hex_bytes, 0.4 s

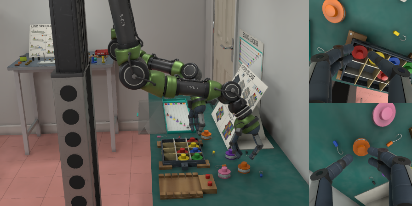R 313 653 1342, 0 100 0, -88 0 48, 28, tips 0 -23 145, 12 22 147, -12 22 146. L 161 646 1572, -1 100 2, 28 2 -96, 28, tips 0 23 146, 12 -21 147, -12 -22 146. Base. Camera 721, -1 32 95, 100 3 0

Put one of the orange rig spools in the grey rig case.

800800800800800800C71800800800800800800800800800A4F5EE8437CB7FC7FEC79800800800800800800800800800800800800
